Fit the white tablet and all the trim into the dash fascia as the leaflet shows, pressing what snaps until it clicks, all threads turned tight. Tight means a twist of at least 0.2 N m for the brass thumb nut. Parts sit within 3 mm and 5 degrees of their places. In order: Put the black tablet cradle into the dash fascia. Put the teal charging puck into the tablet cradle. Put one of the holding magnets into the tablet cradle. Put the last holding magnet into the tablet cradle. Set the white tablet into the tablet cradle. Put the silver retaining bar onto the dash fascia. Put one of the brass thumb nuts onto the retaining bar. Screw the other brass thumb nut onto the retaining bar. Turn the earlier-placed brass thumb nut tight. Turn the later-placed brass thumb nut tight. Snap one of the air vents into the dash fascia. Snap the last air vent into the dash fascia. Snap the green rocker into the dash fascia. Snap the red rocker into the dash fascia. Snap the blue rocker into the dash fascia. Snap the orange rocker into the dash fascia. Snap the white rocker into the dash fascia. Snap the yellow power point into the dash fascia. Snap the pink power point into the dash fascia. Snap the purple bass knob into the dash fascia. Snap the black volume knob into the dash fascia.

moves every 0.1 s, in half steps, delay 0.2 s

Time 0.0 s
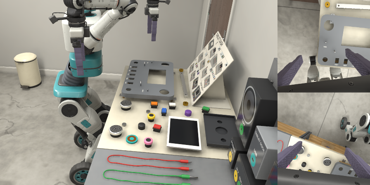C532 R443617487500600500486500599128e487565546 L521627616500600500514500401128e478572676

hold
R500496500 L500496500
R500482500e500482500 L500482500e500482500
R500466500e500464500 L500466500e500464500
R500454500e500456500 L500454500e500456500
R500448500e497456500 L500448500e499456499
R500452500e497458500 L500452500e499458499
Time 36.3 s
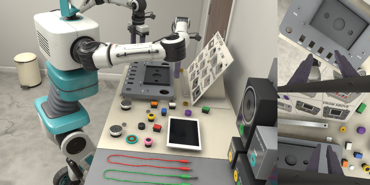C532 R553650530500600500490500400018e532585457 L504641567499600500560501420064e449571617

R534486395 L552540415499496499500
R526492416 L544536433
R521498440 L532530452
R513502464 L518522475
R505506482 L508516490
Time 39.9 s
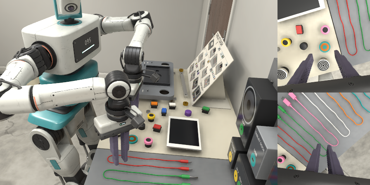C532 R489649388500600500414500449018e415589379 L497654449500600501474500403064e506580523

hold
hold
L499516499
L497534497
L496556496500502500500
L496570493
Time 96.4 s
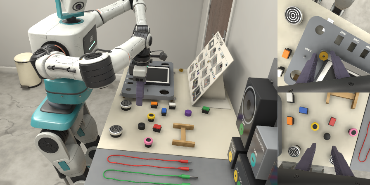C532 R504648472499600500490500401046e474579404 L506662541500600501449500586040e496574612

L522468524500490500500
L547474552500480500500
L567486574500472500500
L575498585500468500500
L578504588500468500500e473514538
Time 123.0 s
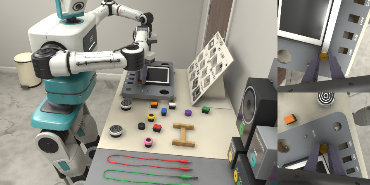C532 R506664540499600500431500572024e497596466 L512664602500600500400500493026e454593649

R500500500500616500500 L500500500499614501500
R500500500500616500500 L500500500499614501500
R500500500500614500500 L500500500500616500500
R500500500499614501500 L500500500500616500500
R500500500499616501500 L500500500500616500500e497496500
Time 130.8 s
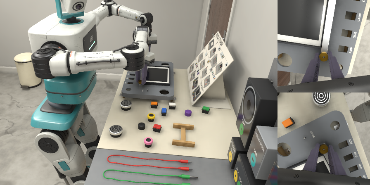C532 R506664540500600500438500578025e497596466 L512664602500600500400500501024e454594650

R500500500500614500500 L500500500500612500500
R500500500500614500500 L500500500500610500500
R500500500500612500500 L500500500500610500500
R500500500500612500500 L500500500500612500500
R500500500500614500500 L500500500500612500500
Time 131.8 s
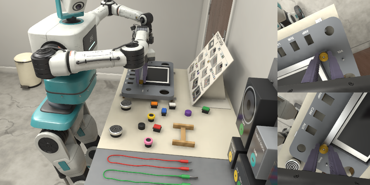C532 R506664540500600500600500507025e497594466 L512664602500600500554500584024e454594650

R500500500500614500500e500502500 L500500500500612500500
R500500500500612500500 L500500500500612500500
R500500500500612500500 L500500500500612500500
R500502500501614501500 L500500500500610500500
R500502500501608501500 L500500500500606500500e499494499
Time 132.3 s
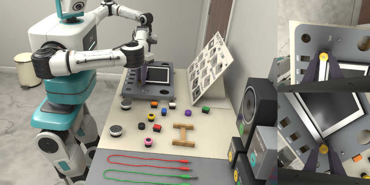C532 R506664540500600500553500415025e496594466 L512664602500600500600500493024e454594650

R500500500500582500500 L500500500500580500500
R500500500500554500500 L500500500500552500500
R500500500500542500500 L500500500500538500500
R500500500500538500500 L500500500500536500500
R500500500500538500500 L500500500500536500500
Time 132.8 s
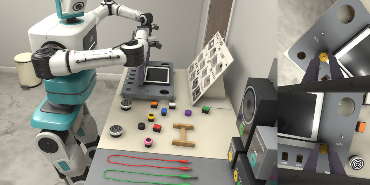C532 R506664540500600500485500401025e496593466 L512664602500600500572500431024e454594650

R500500500500538500500 L500500500500536500500
R500500500500538500500 L500500500500536500500
R500500500500538500500 L500500500500538500500
R500500500500538500500 L500500500500538500500
R500500500500536500500 L500500500500536500500
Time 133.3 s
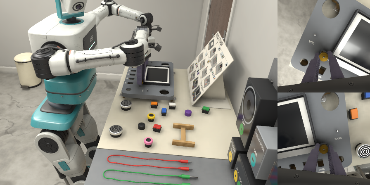C532 R506664540500600500450500413025e496592466 L512664602500600500544500410024e454594650

R500500500500528500500 L500500500500528500500
R500500500500490500500 L500500500500490500500
hold
hold
hold
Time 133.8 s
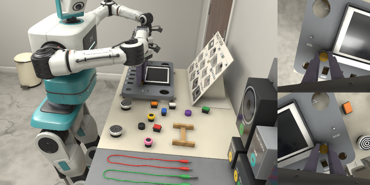C532 R506664540500600500442500419024e496592466 L512664602500600500535500406024e454594650

hold
R500500500500514500500
R500500500500528500500
R500500500500534500500
R500500500500534500500
R500500500500528500500
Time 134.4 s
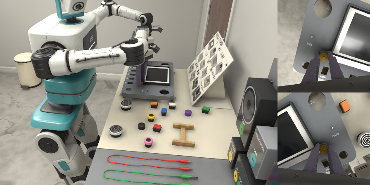C532 R506664540500600500429500429024e496591466 L512664602500600500536500407024e454594650

R500500500500520500500
R500500500500494500500 L500500500500500500500
hold
hold
hold
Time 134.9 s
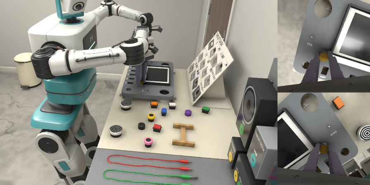C532 R506664540500600500423500436024e496591466 L512664602500600500536500407024e454594650

hold
R500500500500502500500 L500500500500504500500
R500500500500506500500 L500500500500508500500
R500500500500510500500 L500500500500512500500
R500500500500510500500 L500500500500512500500
R500500500500508500500
hold
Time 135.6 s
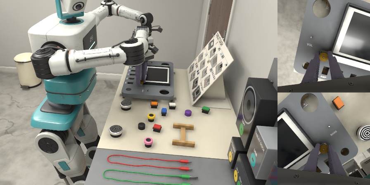C532 R506664540500600500421500438024e496591466 L512664602500600500532500405024e454594650

hold
L500500500500506500500
L500500500500510500500
L500500500500512500500
L500500500500512500500
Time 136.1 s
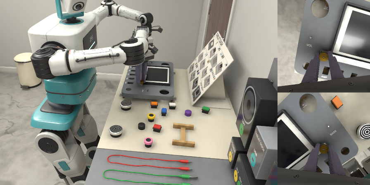C532 R506664540500600500420500440024e496591466 L512664602500600500529500404024e454594650

hold
hold
L500500500500508500500
L500500500500510500500
L500500500500512500500
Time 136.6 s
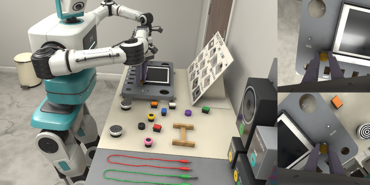C532 R506664540500600500420500440024e496591466 L512664602500600500523500403024e454594650

L500500500500512500500
hold
hold
R500500500500502500516 L500500500500504500540
L500500500500504500540
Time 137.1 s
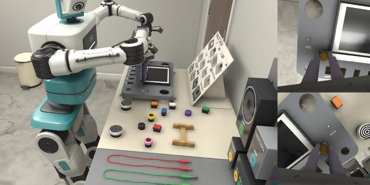C532 R506664540500600500420500440024e496591466 L512664602500600500517500402024e454594650

L500500500500504500540
L500500500500504500540
L500500500500502500522
R500500500500500500500
R500498500
R502482496
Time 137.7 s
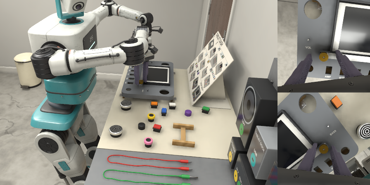C532 R506664540500600500420500440040e496591466 L512664602500600500516500401072e454594650

R505466485 L499496499
R512458454 L497480494
R520458424 L496464484500498500500
R529468401 L488458449500494500500
R532480390 L480462413500488500500
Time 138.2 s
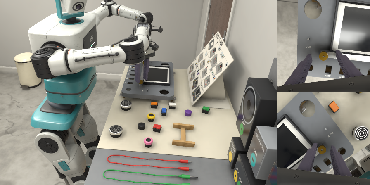C532 R508656533500600500420500440040e496586456 L512661601500600500516500401072e454593649

R533484385 L475478390500486500500e565452468
R532484384 L471494380500486500500
R532484384 L470500375499484501500
R533486385 L469502374499484501500
R532486387 L469502374499484501500e590454412
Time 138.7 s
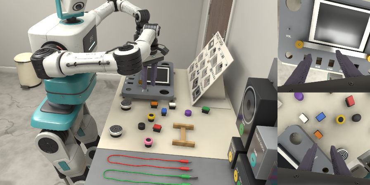C532 R516651502500600501420501440040e491585428 L505655575501600501527501404072e473582639

R529488392 L470500373497484500500e584454399
R524492413 L472498371497484500500e577462389
R520498436 L470500373496484501500e566470380
R513504461 L470502373496484501500e554474372
R505506479 L472504374497484500500
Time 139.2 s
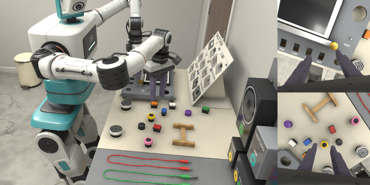C532 R524648474500600501420500440040e482586411 L497655540500600501542501409072e496570609

L473514381497486500500
R500502500 L475530396497488500500
L485548430497492500500
L493558463497496500500
L499548484e508520479
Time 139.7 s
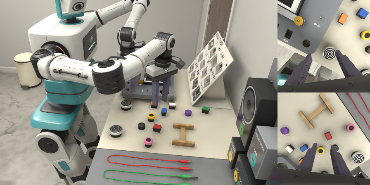C532 R525649470500600500420500440040e481587410 L489660509500600501553501415072e504570577

L502530496e503510492
hold
hold
L501500499
hold
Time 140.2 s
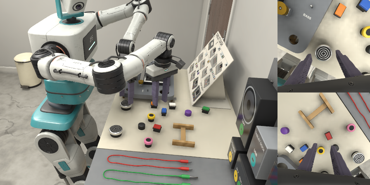C532 R525649470500600500420500440040e481587410 L488669507500600500554500416072e505573574

hold
hold
L499518501501496501500
L497534503
L499536501500496500500
L499528501
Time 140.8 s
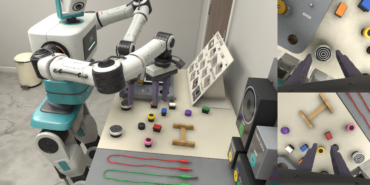C532 R525649470500600500420500440040e481587410 L488672507500600501556501417072e506575573

L499514499
L500504500
hold
hold
L500500500499500501460
L500500500500500500460
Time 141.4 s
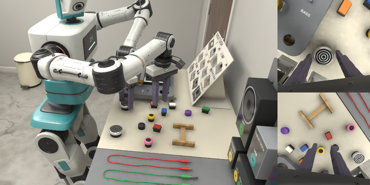C532 R525649470500600500420500440040e481587410 L488676507500600500557500418072e506577572

L500500500500500500460
L500498500500502500460
L500496500500500500490
L500478500500500500490
L500458503500500500490
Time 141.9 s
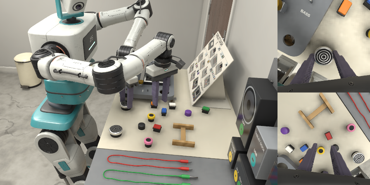C532 R525649470500600500420500440040e481587410 L488676507499600500556500417056e506577572

L502434511
L506418527
L511426560e477460578
R500500500 L519446591e471472608
L530464610e466494623
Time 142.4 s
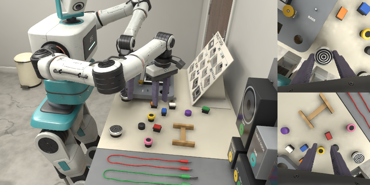C532 R525649470500600500420500440040e481587410 L489660511500600500556500417055e503568585

L543478618e459510627
L553486617e451520621
L559490614e446526607
L564492612e445528591
L569492611e447530575
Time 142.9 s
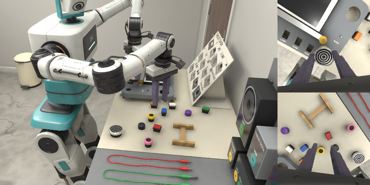C532 R525649470500600500420500440040e481587409 L500652542499600499556499417055e490571619

L571494611e451528561
L574494611
L574494611
L571494611501500499500
L571494611
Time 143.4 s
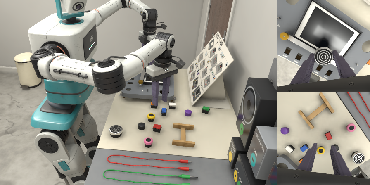C532 R525649470500600500420500440040e481587409 L519649572499600499556500417055e477579636

L573496609e490510509
L573502607e497502503
L568512601
L549536577
L532552547
